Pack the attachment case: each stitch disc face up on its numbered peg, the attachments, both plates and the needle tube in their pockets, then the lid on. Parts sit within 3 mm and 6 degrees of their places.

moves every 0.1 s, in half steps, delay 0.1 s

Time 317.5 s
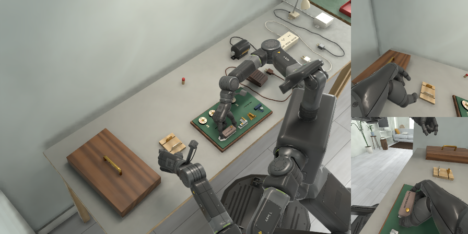C552 R571840493539582459426502433053t514501625i515593626m507545563r490543556l478541551e625798585 L505805441514571569598500480024t516480624i515426625m506457574r490460566l478461560e564783336

Rt501495500i500505500m500498507l501498505
R502498501t501497500m500499507r500499507
R502490501i500501500m500500505
R502476501r500500504l500500502
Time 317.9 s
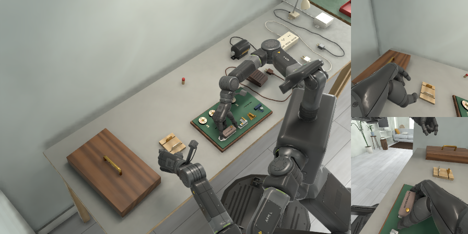C552 R571840493539582459426502433061t515494625i515598626m507543572r490540563l479539556e625798585 L505805441514571569598500480024t516480624i515426625m506457574r490460566l478461560e564783336

R500456500500502500500i500502499r500500502
R496440499500506500500t500499500m500500501l500500502
R485440496500516500500r500500501e496466505
R472460493500528500500l500500502e495470503
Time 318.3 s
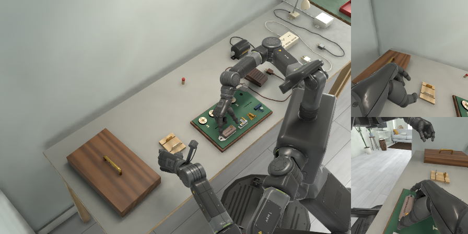C552 R570831493538582458424502435063t515493625i515600625m507543574r490540565l478539558e624794585 L505805441514571569598500480024t516480624i515426625m506457574r490460566l478461560e564783336

R462478492500536500500t500504500i500494500e493478499
R459492490500538500500t500509500i500488500e488484498
R459496490499538502500t500510500i500488500
R459500490499538502500t500509499i500488500l501500500
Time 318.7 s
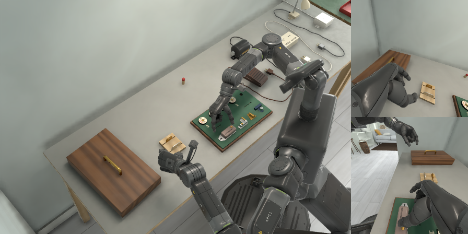C552 R561827491527582450410502456052t515500625i515590625m507543574r490540566l478539560e623789586 L505805441514571569598500480024t516480624i515426625m506457574r490460566l478461560e564783336

R459498490499538502500t500509499i500488500
R460498488500540500500t500510500i500488500
R460498488500540500500t500512500i500488500
R460498488500540500500t500511500i500488500
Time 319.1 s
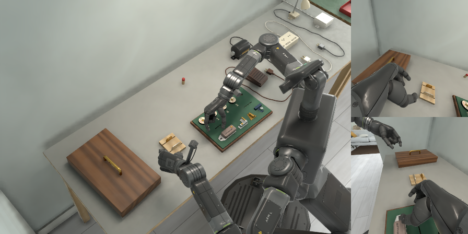C552 R552827489512582444402502481032t515512624i515576625m507543574r490540566l479539559e619788584 L505805441514571569598500480024t516480624i515426625m506457574r490460566l478461560e564783336

R460498488500540503500t500509500i500490500
R460498488500540503500t500509500i500494500
R460498488499538502500t500510500i500497500
R459498490500538500500t500505499i501492498e456512469
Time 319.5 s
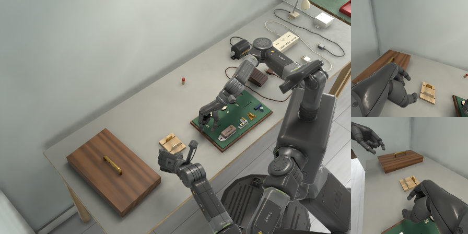C552 R543827486496582443400501509015t515524625i515565626m507543574r490540566l479539559e612792580 L504805441514571569598500480024t516480624i515426625m506457574r490460566l478461560e564783336

R460498488500540500500t500501500i500499500e449510464
R459498487502540501500t500501500i500499500
R459500487502540501500t501510498i501492498m500500498r500500498l500500499
R459496487500540503500t500501500i500502500m499500500r500500501l500500501
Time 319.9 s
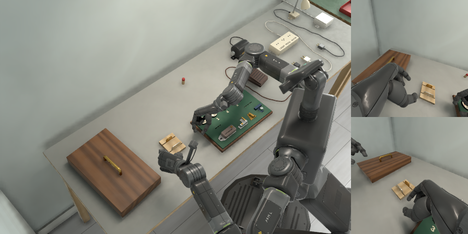C552 R533827484481582447406501535009t515528624i515561625m507543574r490540566l479539559e602795573 L504805440514571569598500480024t516480624i515426625m506457574r490460566l478461560e564783336

R462498487499538502500t500500501r500500501l500500501
R462498487500538500500t499497501r500500501
R462498487502536501500e452500442
R466498488502534501500e456498446
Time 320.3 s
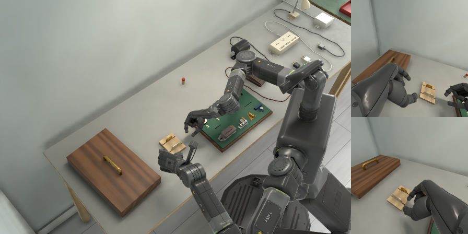C552 R524827481467582454420501559008t515530624i516563625m506543574r490540566l479539560e592798563 L505805441514571569598500480024t516480624i515426625m506457574r490460566l478461560e564783336

R472500490502530501500e465500451
R478508492500524500500e473508460
R483512496500516500500
R491518498500510500500
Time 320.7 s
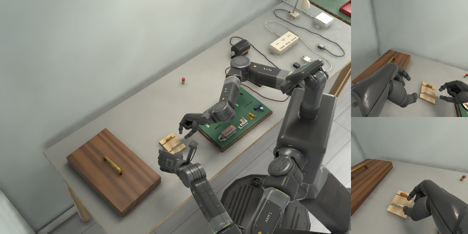C552 R518828480458582461432500574008t515530624i516563625m506543574r490540566l479539560e584798553 L504805440514571569598500480024t516480624i515426625m506457574r490460566l478461560e564783336

R498512499
R503508500
hold
R502498501
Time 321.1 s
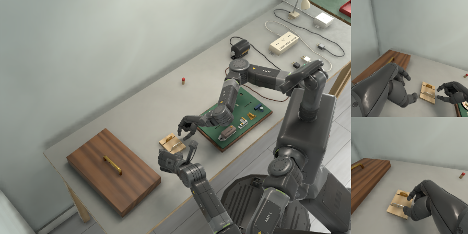C552 R517831479457582462435500576008t515530624i516563625m506543574r490540566l479539560e583800551 L505805441514571569598500480024t516480624i515426625m506457574r490460566l478461560e564783336

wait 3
R495502493
R487508487
R480518481
R478524479t500503500i500499500
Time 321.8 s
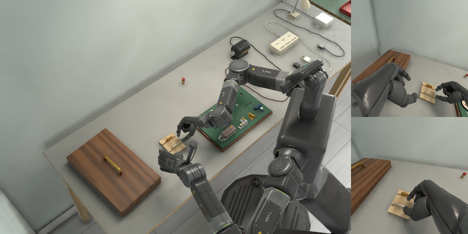C552 R516832479457582462435500576008t515530624i516563625m506543574r490540566l479539560e582800550 L505805441514571569598500480024t516480624i515426625m506457574r490460566l478461560e564783336

R483530483r500500499l500500499
R489532488500498503500t501507499i501495499m501500497r500500497l500500498e497512485
R494526495t500504500i500497500m501500500r500499500l500500499
R498516499t500504500i500497500m500500501r500500501l500500501
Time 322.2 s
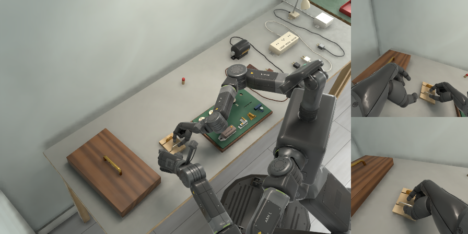C552 R511838475457582463434500575003t515534624i516561625m506543573r490540565l479539559e581803545 L504805440514571569598500480024t516480624i515426625m506457574r490460566l478461560e564783336

Ri500498501
Rt500503500i500497500
R503498500t500504500i500496500
Ri500495500
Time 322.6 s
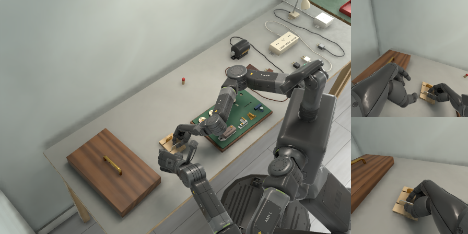C552 R510841474456582462434499575000t515538624i516558625m506543574r490540566l478539560e581804545 L505805441514571569598500480024t516480624i515426625m506457574r490460566l478461560e564783336

Rt500504500
Rt500501499i500499499
R502494501t500505498i501495498m500500498r500500498l501500498
R502488501t500508497i501492497m500500497r500500497
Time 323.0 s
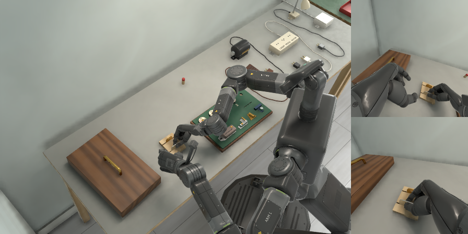C552 R511841474456582462434499575000t515540625i516555626m506543574r490540566l478539560e581804545 L505805441514571569598500480024t516480624i515426625m506457574r490460566l478461560e564783336

R502480501m500500497r500500497l501500497
R502478501m500500497r500500497l501500497
R502478501m500500497r500500497
R503480500m500500497r500500497l501500498
